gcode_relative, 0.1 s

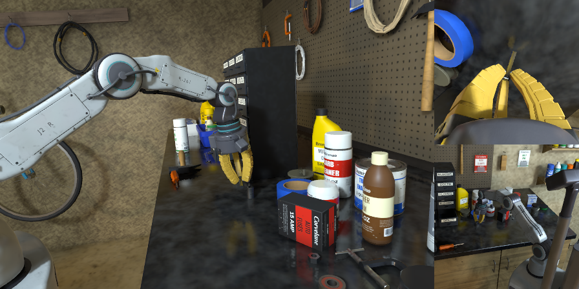R 639 -103 63, 17 -3 -99, -96 24 -17, 11. Camera 86 -630 324, 66 73 -20, 73 -68 -8

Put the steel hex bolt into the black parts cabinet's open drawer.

G91 G1 X3.9 Y6.5 Z13.9 A-0.5 B-3.9 C0.0 S8.7
